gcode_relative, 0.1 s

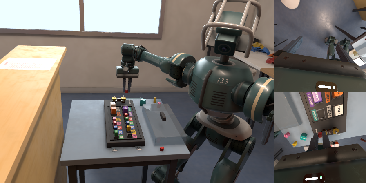R 285 -367 120, -1 1 -100, 84 -54 -1, 15. L 392 408 261, 0 0 -100, 0 -100 0, 110. Base. Camera 1020 497 620, -62 -66 -41, -75 66 6

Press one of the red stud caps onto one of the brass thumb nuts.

T1 G91 G1 X-1.2 Y-8.1 Z-7.5 A0.0 B0.0 C0.0 S0.0
